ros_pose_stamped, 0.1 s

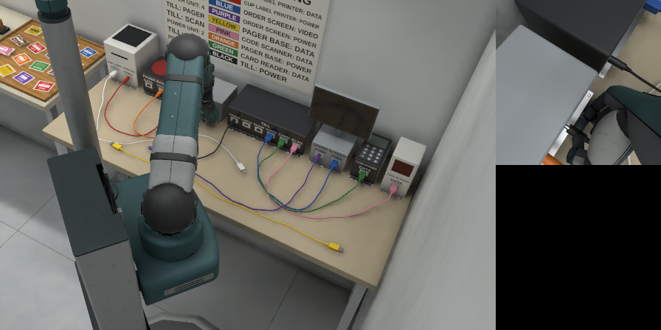R 345 573 874, -20 71 -68, 49 -53 -69, 0, tips 15 36 106, 19 56 108, 6 45 63. Base. Camera -120 -630 2039, 33 59 -74, 90 -42 6
pose: {position: {x: 0.3447, y: 0.5734, z: 0.8741}, orientation: {x: -0.874, y: -0.274, z: -0.011, w: 0.400}}
gripper: {position: 0.0000}
thumb: {thumb_x: 0.0147, thumb_y: 0.0363, thumb_z: 0.1057}
index: {index_x: 0.0186, index_y: 0.0558, index_z: 0.1084}
middle: {middle_x: 0.0065, middle_y: 0.0452, middle_z: 0.0625}
base: {forward: 0.0000, left: 0.0000, turn_left: 0.000}

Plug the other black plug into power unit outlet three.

pose: {position: {x: 0.3475, y: 0.5779, z: 0.8759}, orientation: {x: -0.874, y: -0.274, z: -0.012, w: 0.401}}
gripper: {position: 0.0001}
thumb: {thumb_x: 0.0204, thumb_y: 0.0552, thumb_z: 0.0941}
index: {index_x: 0.0227, index_y: 0.0378, index_z: 0.0942}
middle: {middle_x: 0.0065, middle_y: 0.0451, middle_z: 0.0627}
